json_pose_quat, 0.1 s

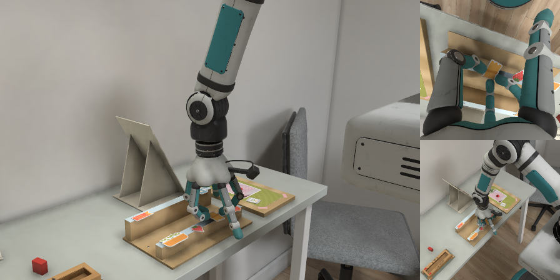R 520 35 41, -3 -5 -100, 58 81 -6, 22, tips 0 -23 133, 102 -33 139, 10 15 133, -10 13 133, -102 -33 138. Base. Camera -10 630 451, 65 -71 -28, -74 -68 2
{"arm": {"position": [0.520, 0.035, 0.041], "rotation": [0.006, -0.305, -0.952, 0.031], "gripper": 0.022, "thumb": [0.000, -0.023, 0.133], "index": [0.102, -0.033, 0.139], "middle": [0.010, 0.015, 0.133], "ring": [-0.010, 0.013, 0.133], "little": [-0.102, -0.033, 0.138]}, "base": [0.000, 0.000, 0.000]}

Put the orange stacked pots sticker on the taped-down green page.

{"arm": {"position": [0.521, 0.034, 0.052], "rotation": [-0.002, -0.305, -0.952, 0.008], "gripper": 0.007, "thumb": [0.000, -0.020, 0.131], "index": [0.106, -0.035, 0.135], "middle": [0.009, 0.012, 0.131], "ring": [-0.009, 0.013, 0.132]}}
